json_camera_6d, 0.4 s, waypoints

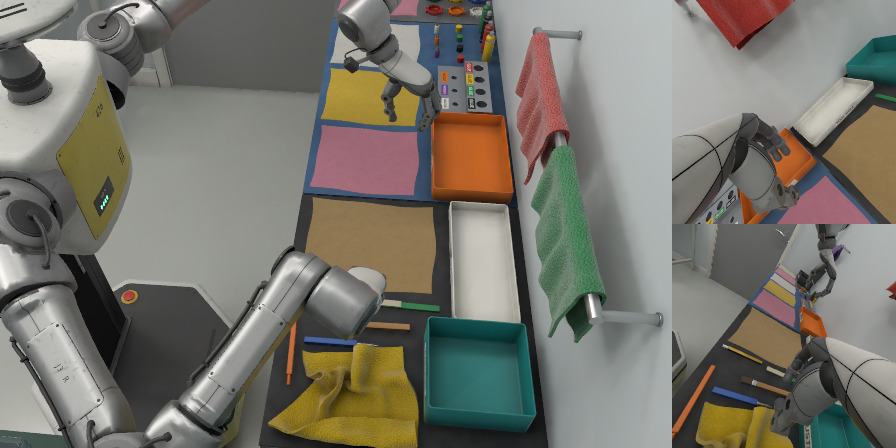R 31 155 1041, 0 64 76, 33 -72 61, 12, tips 16 31 123, 18 71 124, 7 47 80, -11 43 71. L 147 -214 1275, 1 64 77, -95 -23 20, 44, tips 14 -20 134, 25 -81 135, 6 -81 135, -11 -82 131. Base. Camera 1036, 0 -64 -77
{"right": {"position": [0.031, 0.155, 1.041], "rotation": [-0.943, -0.257, 0.212, 0.333, -0.720, 0.609], "gripper": 0.012, "thumb": [0.016, 0.031, 0.123], "index": [0.018, 0.071, 0.124], "middle": [0.007, 0.047, 0.080], "ring": [-0.011, 0.043, 0.071]}, "left": {"position": [0.147, -0.214, 1.275], "rotation": [-0.299, 0.734, -0.610, -0.954, -0.226, 0.196], "gripper": 0.044, "thumb": [0.014, -0.020, 0.134], "index": [0.025, -0.081, 0.135], "middle": [0.006, -0.081, 0.135], "ring": [-0.011, -0.082, 0.131]}, "base": [0.000, 0.000, 0.000]}

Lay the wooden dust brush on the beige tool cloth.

{"right": {"position": [0.068, 0.154, 1.121], "rotation": [-0.996, -0.061, 0.060, 0.086, -0.761, 0.643], "gripper": 0.012, "thumb": [0.016, 0.031, 0.123], "index": [0.018, 0.071, 0.124], "middle": [0.006, 0.048, 0.080], "ring": [-0.011, 0.043, 0.071]}, "left": {"position": [0.152, -0.227, 1.332], "rotation": [-0.338, 0.724, -0.601, -0.941, -0.258, 0.218], "gripper": 0.045, "thumb": [0.014, -0.020, 0.134], "index": [0.025, -0.081, 0.135], "middle": [0.006, -0.081, 0.135], "ring": [-0.011, -0.081, 0.131]}, "base": [0.000, 0.000, 0.000]}
